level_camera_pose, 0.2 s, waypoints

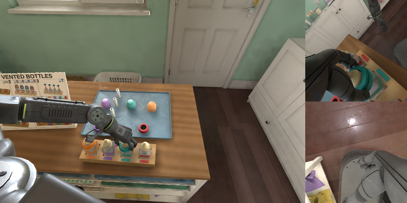R 273 964 -49, -46 56 69, 22 83 -52, 81, tips 13 -10 103, 18 89 104, 3 90 105, -11 90 102, -24 88 86. L -118 603 289, -2 100 0, -97 -2 24, 47, tips 13 -10 104, 20 -70 105, 5 -70 105, -8 -34 48, -18 -35 43. Base. Head 22 48. Camera 1469, 0 74 67, 100 0 0
R568741238454556569522583448081t500500500i500500500m500500500r500500500l500500500 L470651322498600500403498524047t500500500i500500500m500500500r500500500l500500500 B500500500 E500500

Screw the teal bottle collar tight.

R568741238455556569522582448081 L471651322500600501433500574033t500476495i499513499m499514498 E501500
